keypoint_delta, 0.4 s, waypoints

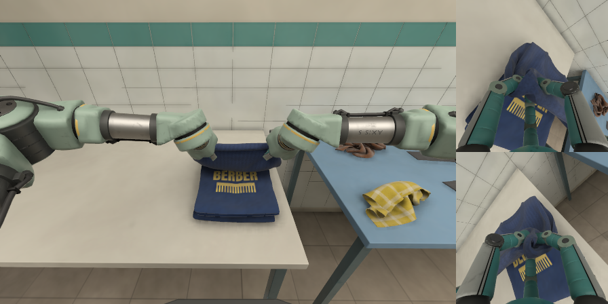R 152 322 508, 0 66 75, 25 73 -64, 6, tips 0 -12 144, 6 6 141, -13 4 145. L -74 323 511, 1 66 75, 27 -72 64, 7, tips 0 14 145, 11 -2 144, -5 -8 142. Base. Head 0 33. Camera 521, 0 55 84, 100 0 0

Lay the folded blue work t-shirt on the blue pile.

R499547451502522482500512485t500517490i484488487m526489482 L498547450499516489496518479t500480488i475510483m516514486 B500500500 E500501
